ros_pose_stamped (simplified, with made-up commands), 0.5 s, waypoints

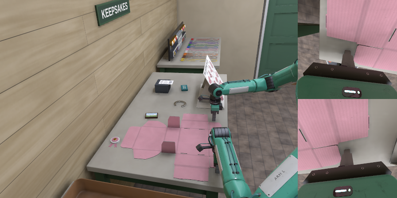R 526 -333 12, 0 -1 -100, 20 -98 1, 0. L 431 113 12, 0 0 -100, 21 -98 0, 0. Base. Camera 338 981 861, 39 -80 -46, -91 -40 -8
right_pose: {position: {x: 0.5258, y: -0.3330, z: 0.0120}, orientation: {x: 0.995, y: 0.101, z: 0.002, w: 0.004}}
right_gripper: {position: 0.0000}
left_pose: {position: {x: 0.4310, y: 0.1125, z: 0.0120}, orientation: {x: -0.995, y: -0.103, z: -0.002, w: 0.000}}
left_gripper: {position: 0.0000}
base: {forward: 0.0000, left: 0.0000, turn_left: 0.000}

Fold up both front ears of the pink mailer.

right_pose: {position: {x: 0.5221, y: -0.3121, z: 0.0082}, orientation: {x: 0.995, y: 0.101, z: 0.001, w: 0.003}}
right_gripper: {position: 0.0001}
left_pose: {position: {x: 0.4374, y: 0.0910, z: 0.0084}, orientation: {x: -0.995, y: -0.102, z: -0.003, w: 0.001}}
left_gripper: {position: 0.0005}
base: {forward: 0.0000, left: 0.0001, turn_left: 0.000}
